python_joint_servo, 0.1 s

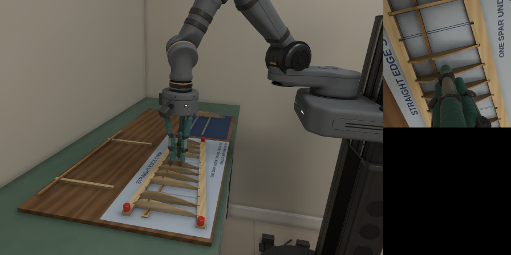R joints -11 -22 38 114 -8 31 85, 505 217 865, 1 0 -100, -87 -50 -1, 18. Torso joints 770. Base. Camera 331 940 1224, 18 -92 -34, -98 -20 4
arm.servo_j([-0.192, -0.379, 0.668, 1.998, -0.145, 0.545, 1.485])
arm.gripper.move(0.018)
torso.move(0.770)
base.move(0.000, 0.000, 0.000)

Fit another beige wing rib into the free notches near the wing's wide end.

arm.servo_j([-0.120, -0.370, 0.608, 2.075, -0.138, 0.527, 1.406])
